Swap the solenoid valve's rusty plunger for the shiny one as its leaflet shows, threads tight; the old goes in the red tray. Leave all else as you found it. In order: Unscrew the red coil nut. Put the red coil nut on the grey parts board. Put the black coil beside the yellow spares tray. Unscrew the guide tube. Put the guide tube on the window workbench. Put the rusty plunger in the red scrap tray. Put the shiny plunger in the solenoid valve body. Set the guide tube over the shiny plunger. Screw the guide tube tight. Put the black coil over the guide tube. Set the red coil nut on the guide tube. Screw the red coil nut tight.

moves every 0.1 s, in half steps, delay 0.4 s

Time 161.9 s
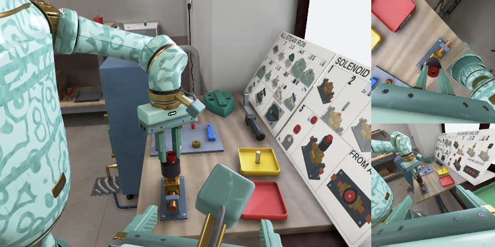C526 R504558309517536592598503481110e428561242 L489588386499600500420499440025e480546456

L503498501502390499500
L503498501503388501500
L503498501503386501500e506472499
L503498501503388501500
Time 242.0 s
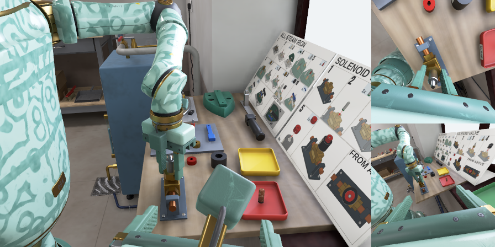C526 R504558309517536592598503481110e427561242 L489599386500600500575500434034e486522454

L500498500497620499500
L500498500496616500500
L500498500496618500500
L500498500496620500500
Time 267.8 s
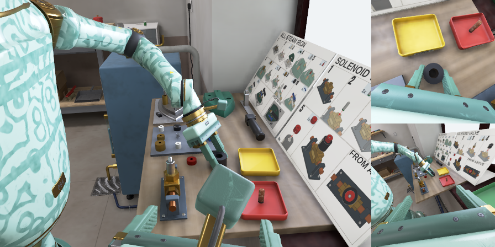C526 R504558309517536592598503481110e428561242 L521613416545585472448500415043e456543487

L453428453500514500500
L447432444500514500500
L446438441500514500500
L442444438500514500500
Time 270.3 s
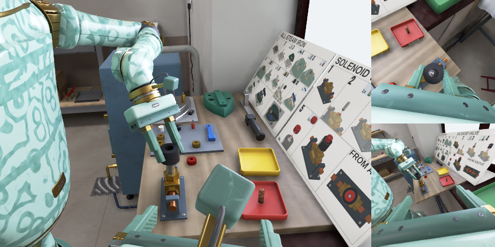C526 R504558309517536592598503481110e428561242 L490587385536584460426500433043e468537479

L500510500
L498510501
L498510501
L500508500
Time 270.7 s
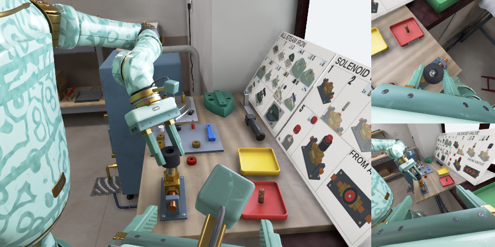C526 R504558309517536592598503481110e428561242 L490589385536584460426500433043e468539479

L500508500
L498510501
L498510501
L500508500
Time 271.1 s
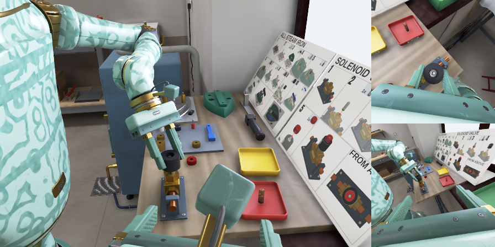C526 R504558309517536592598503481110e428561242 L490591385536584460426500433043e467540479

L500508500
L498510501
L498510501
L498508501
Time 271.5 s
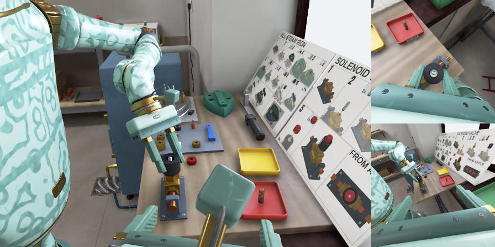C526 R504558309517536592598503481110e428561242 L490594385536584460426500433043e467542478

L500498500
hold
hold
hold
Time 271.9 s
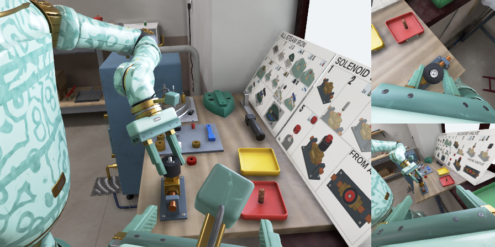C526 R504558309517536592598503481110e428561242 L490595385536584460426500433043e466543478

hold
hold
L498500501500500500515
hold
hold
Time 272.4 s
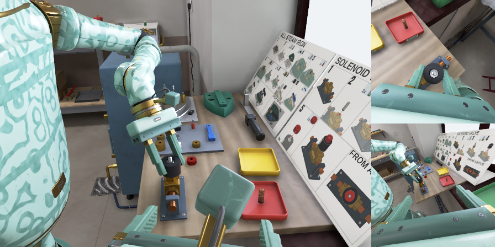C526 R504558309517536592598503481110e428561242 L490595385536584460426500433043e466543478

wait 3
L500480500
L501458502499496503500
L505444517498474512500
L511444535497450523497
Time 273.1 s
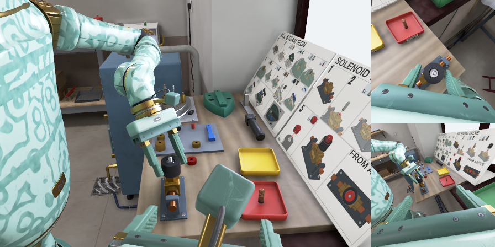C526 R504558309517536592598503481110e428561242 L490595385536584460426500433058e466543478

L518466556495426533500
L523490573493408538497
L526508580491398539500
L526520580493396538500
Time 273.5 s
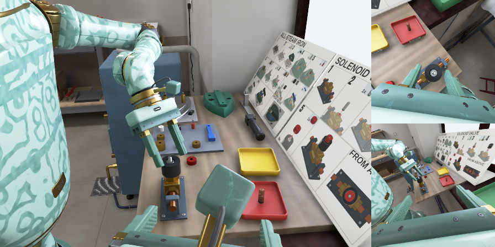C526 R504558309517536592598503481110e428561242 L490589385536585461428498430058e468538479

L523532577494394535500
L520540570495394533496
L515550559496396530500
L511560550496394530500
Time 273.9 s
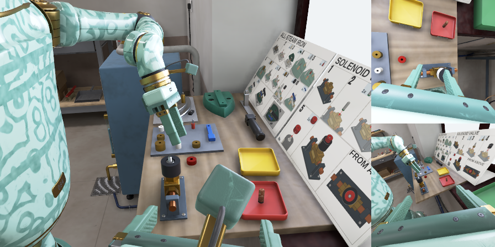C526 R504558309517536592598503481110e428561242 L495584400532592478491480402052e466530483

L506568539499394527500
L502568525500402524500
L498554512501424517500
L498536505500448511497
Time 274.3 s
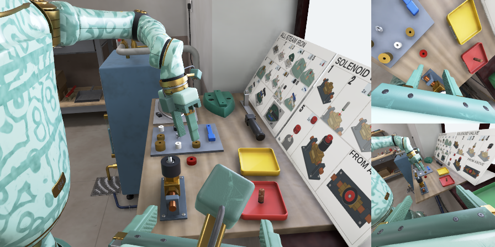C526 R504558309517536592598503481110e428561242 L500592415518598493567483428048e463530485

L498516501501476506500
L498504501501494502500
hold
hold
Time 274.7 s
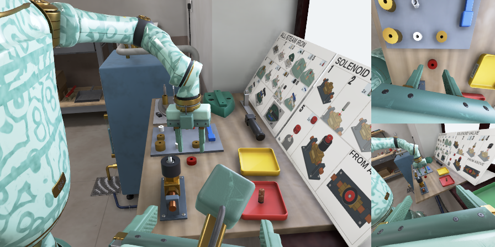C526 R504558309517536592598503481110e428561242 L501605421503600499599496485048e465534483

hold
L498512501
L499524503500500500495
L498526501
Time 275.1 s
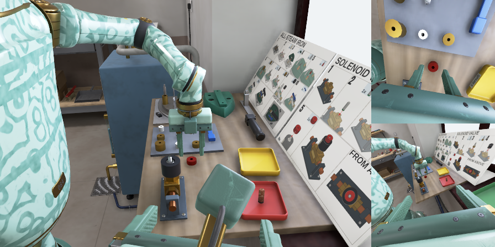C526 R504558309517536592598503481110e428561242 L500609421500600500600500501045e466535482

L500522500
L500512500
L500504500
hold
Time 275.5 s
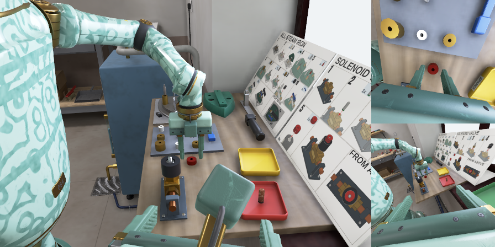C526 R504558309517536592598503481110e428561242 L501612422500600500600500501040e466536481

hold
L498500501500500500460
hold
hold
hold
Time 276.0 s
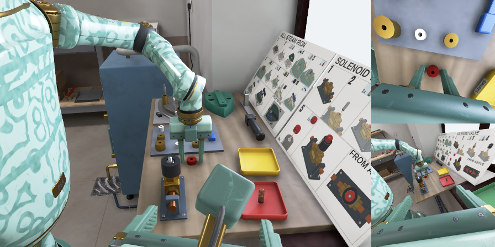C526 R504558309517536592598503481110e428561242 L501614422500600500600500501040e466538481

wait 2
L499482498500496500500
L498464496500486500500
L495440483500466500500e513462499
L489424465501446502500
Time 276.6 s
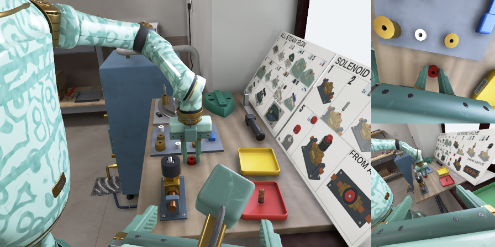C526 R504558309517536592598503481110e428561242 L500615422500600500600500501025e465538481

L485420450501436502500
L480426439501432502500
L477430432501432502500
L476434425501432502500
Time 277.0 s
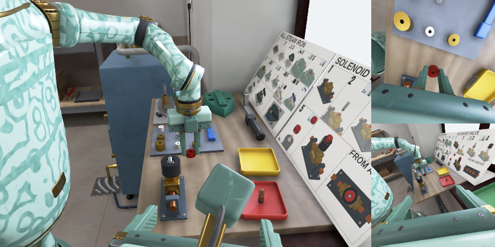C526 R504558309517536592598503481110e428561242 L500605419501600500598499519025e466534481

L475442422501432502500
L475452422500434500500
L474472424500438500500
L478494433500446500500
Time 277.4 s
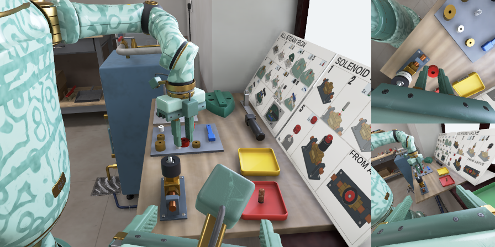C526 R504558309517536592598503481110e428561242 L495589406500600500576500565025e474523475

L487512460498464501500
L494518485498482501500
L497514499
hold
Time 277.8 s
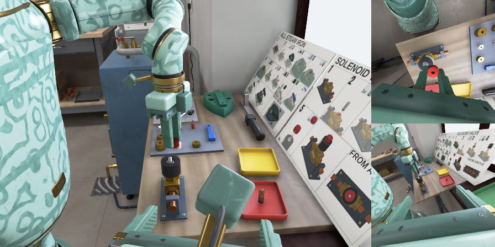C526 R504558309517536592598503481110e428561242 L490581389500600501539499592025e483512461

hold
hold
hold
hold
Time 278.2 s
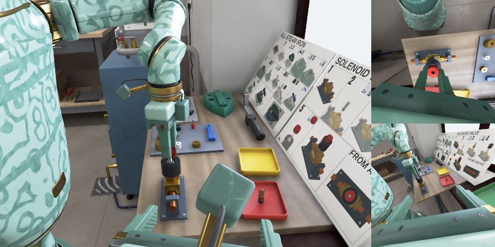C526 R504558309517536592598503481110e428561242 L489584386500600500527500596025e485512455

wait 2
L500502500
L501504502
L500506500
L498508501
L498508501
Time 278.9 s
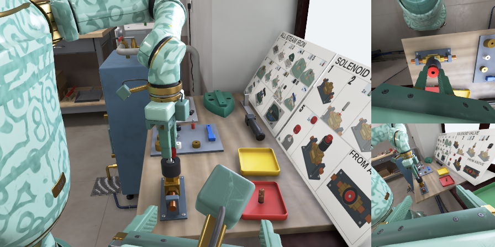C526 R504558309517536592598503481110e428561242 L489584386500600500527500596025e485512456

L500500500
hold
hold
L498500501
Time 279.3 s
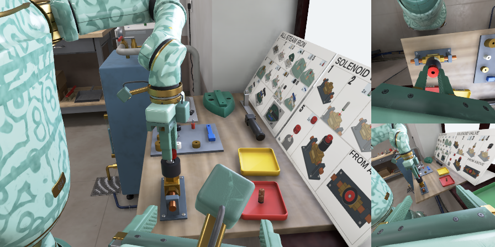C526 R504558309517536592598503481110e428561242 L489585386500600500527500596025e485513455

hold
hold
L498500501
hold
L496500502
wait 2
L497500499
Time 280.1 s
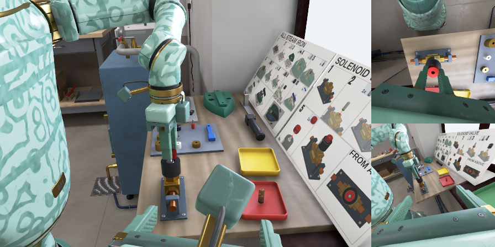C526 R504558309517536592598503481110e428561242 L489585386500600500527500596025e485513456

hold
hold
L500502500
hold
hold
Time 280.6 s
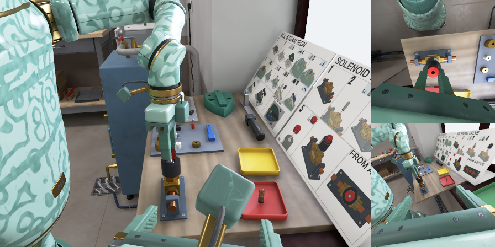C526 R504558309517536592598503481110e428561242 L488586386500600500527500596025e485513456

hold
L500500500
L500502500
L500504500
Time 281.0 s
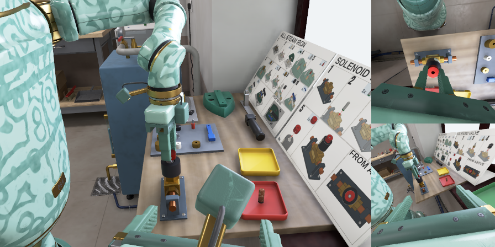C526 R504558309517536592598503481110e428561242 L488586386500600500527500596025e485514455

L500506500
L500508500
L500510500
L500500500
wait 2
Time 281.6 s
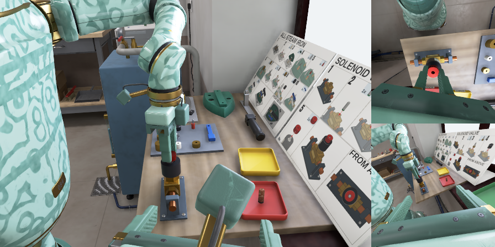C526 R504558309517536592598503481110e428561242 L488587386500600500527500596025e485514455

hold
hold
hold
L501500502500548500500
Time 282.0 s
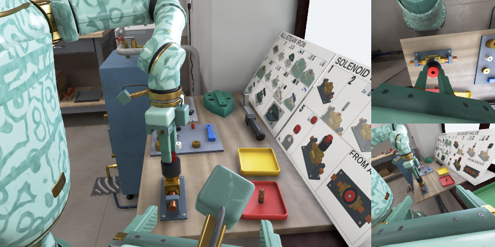C526 R504558309517536592598503481110e428561242 L488587386500600500527500596025e485514455

L501500502498598501500
L500500500497616499500
L500500500497616499500
L500500500497618499500
L500500500497616499500e495538504
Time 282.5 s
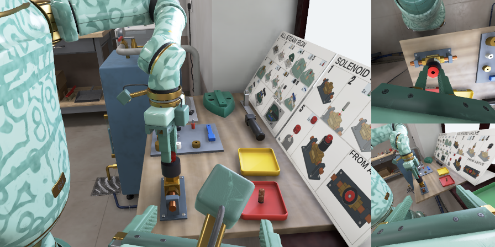C526 R504558309517536592598503481110e428561242 L488587386500600500531500595025e485515456

L500500500497618499500
L500500500497618499500
L500500500498618501500
L500500500498618501500
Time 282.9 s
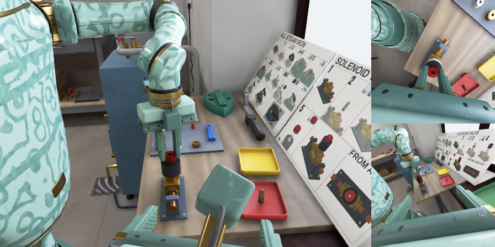C526 R504558309517536592598503481110e428561242 L489587386500600500596500528025e485521457

L499500498497618499500e494536501
L499500498497616499500
L499500498497618499500
L499500498497618499500
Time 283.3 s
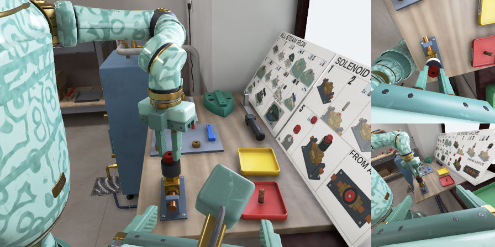C526 R504558309517536592598503481110e428561242 L489587386500600500589500454025e484528458

L499500498497616499500e489538500
L497500499496616500500
L497500499496618500500
L497500499496618502500
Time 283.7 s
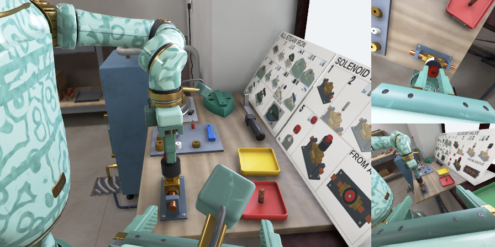C526 R504558309517536592598503481110e428561242 L489587386500600501509501400025e483535457

L498500501498618501500e489540494
L498500501498612501500
L498500501498584501500
L498500501498552501500
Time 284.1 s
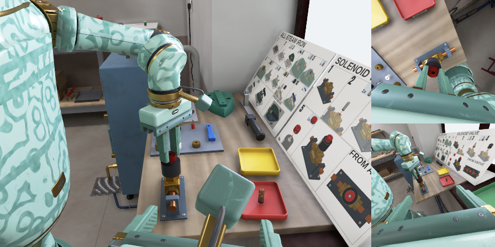C526 R504558309517536592598503481110e427561242 L489587386500600501437501422025e481542456

L498500501498526501500
hold
hold
L498500501498500501512
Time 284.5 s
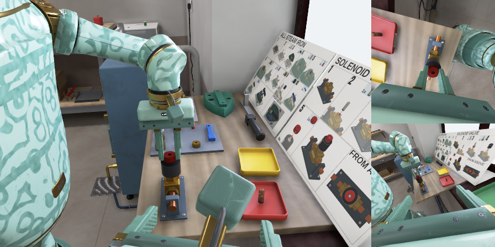C526 R504558308517536592598503481110e428561242 L489587386501600501400501495025e479548455

hold
hold
hold
L500500500500490500500
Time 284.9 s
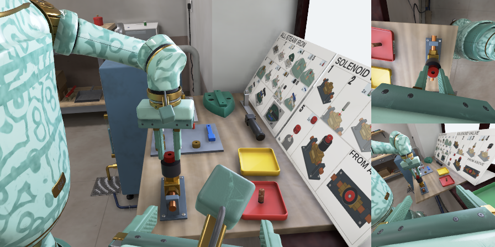C526 R504558308517536592598503481110e428561242 L489587386501600500401501512025e479549455

L500498500501450502500
L501498502501406502500
L501498502502386499500e509470507
L498498501502384499500
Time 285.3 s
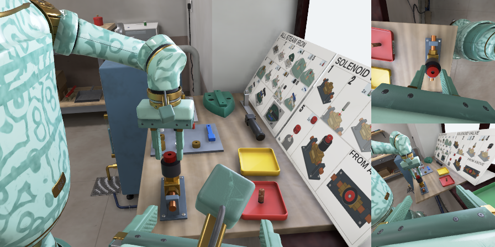C526 R504558309517536592598503481110e428561242 L488588386500600500401500512037e478550455

L497498499501382502500
L500498500501382502500
L500500500501384502500e508470503
L498500501503384501500
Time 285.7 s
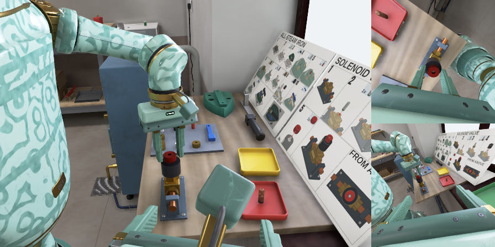C526 R504558309517536592598503481110e428561242 L489588386500600500411500455037e480545456

L498498501503382501500
L500498500502380499500e504472500
L500498500500382500500
L498498501500384500500
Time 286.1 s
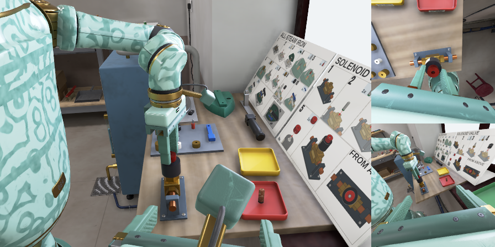C526 R504558309517536592598503481110e428561242 L489587386500600500479500402037e482537457

L498500501501382502500
L500500500501380502500
L500498500503382501500
L498498501503384501500e505474496
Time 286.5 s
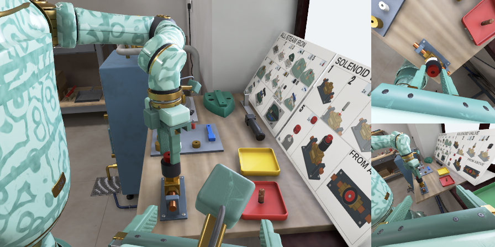C526 R504558309517536592598503481110e428561242 L489587386500600500554500416037e483531458

L497498499500384500500
L500500500500382500500
L500498500501382502500
L500498500501380502500
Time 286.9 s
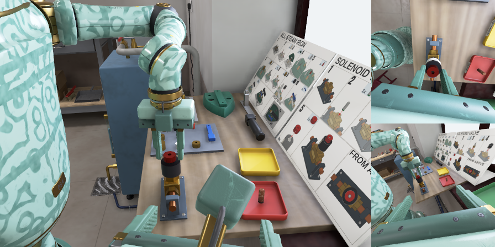C526 R504558309517536592598503481110e428561242 L489587386500600500600500501037e484523457

L498498501501382502500
L498500501500384500500e500476491
L500500500500384500500
L500498500501388502500
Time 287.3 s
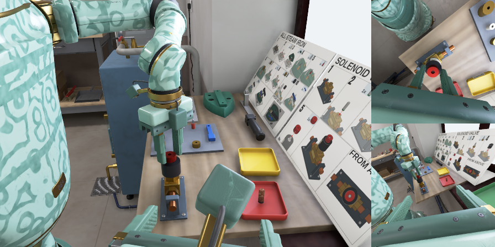C526 R504558309517536592598503481110e428561242 L489587386500600500562500578037e485517456

L500498500501414502500
L498498501500446500463
L498498501500474500500
hold
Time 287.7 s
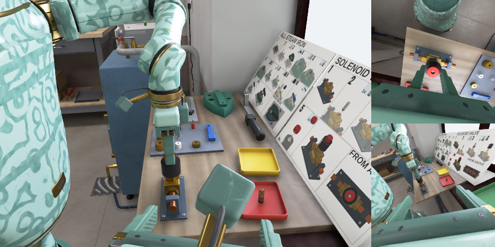C526 R504558309517536592598503481110e428561242 L489588386500600500479500598037e485511454

hold
L498500501500510500500
L498500501500550500500
L497500499499594498500
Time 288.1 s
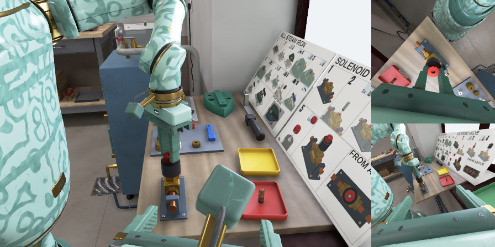C526 R504558309517536592598503481110e428561242 L489587386500600500439500579025e485507453

L497500499499614498500e500536511
L498500501498618501500
L498500501498618501500
L498498501497618499500
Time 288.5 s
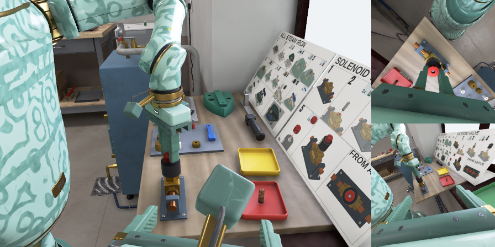C526 R504558309517536592598503481110e428561242 L489587386500600500444500583025e485508453

L498498501497618499500
L498498501498620501500
L498498501500618500500e497534508
L498498501498620501500
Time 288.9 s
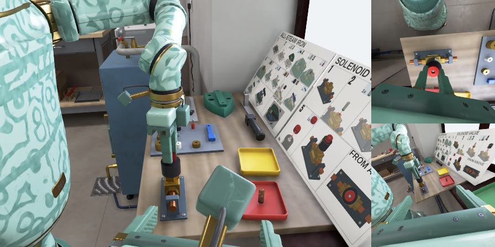C526 R504558308517536592598503481110e428561242 L489587386500600500535500594025e485515455

L499498503498618501500
L499498503497620499500
L499498503499618498500
L501498502499618498500e494534502
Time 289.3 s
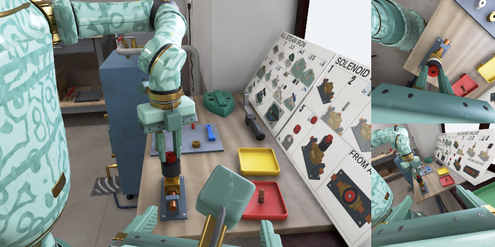C526 R504558308517536592598503481110e428561242 L489588386500600500591500542025e485521457

L501498502497620499500
L501498502497620499500
L501498502497618499500
L500498500497616499500
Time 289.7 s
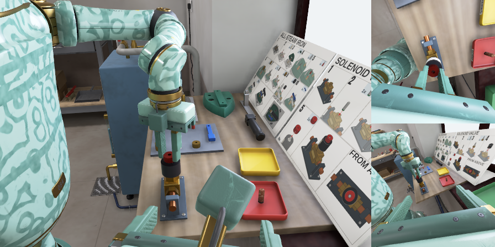C526 R504558308517536592598503481110e428561242 L488588386500600500590500456025e484528457

L500498500497616497500e491538500
L500498500495618498500
L500498500496620500500
L500498500497620499500
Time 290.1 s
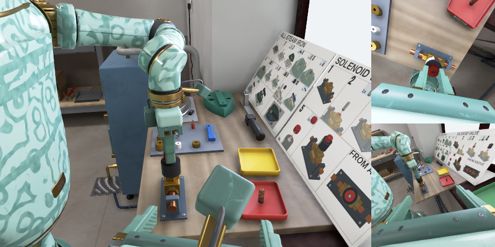C526 R504558308517536592598503481110e428561242 L488588386499600501510501401025e483534457

L500498500497616499500e489536494
L499498498498614501500
L499498498498586501500
L499498498498554501500
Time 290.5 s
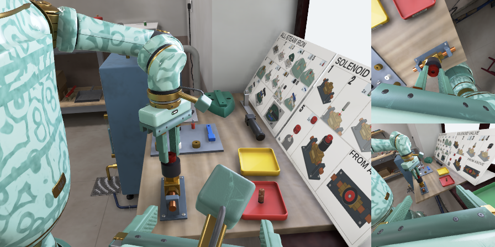C526 R504558309517536592598503481110e428561242 L488588386500600501437501422025e481542457

L499498498498524501500
hold
L499498498498500501500
hold
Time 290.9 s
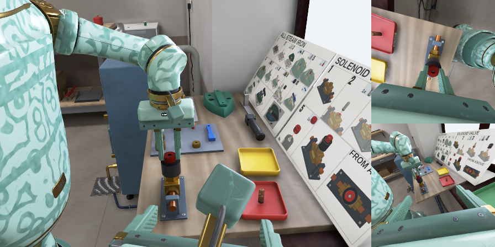C526 R504558309517536592598503481110e428561242 L489588386500600501400500500025e479548455

L499498498498500501512
hold
hold
L498500501
